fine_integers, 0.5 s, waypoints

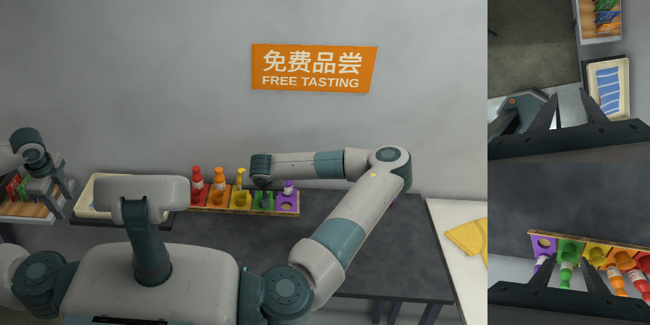R 640 -176 80, 50 0 -87, 0 100 0, 59. L 438 400 189, 18 0 -98, 98 -1 18, 59. Base. Camera -409 -211 1076, 77 7 -63, 8 -100 -1
64007,-17573,8039,19,26187,-61,5923,43759,39983,18868,21414,21166,1887,5898,0,0,0

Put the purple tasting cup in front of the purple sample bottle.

62643,-25054,11938,15,26199,-66,5923,43772,40006,18859,21389,21121,2045,5898,8,32,3
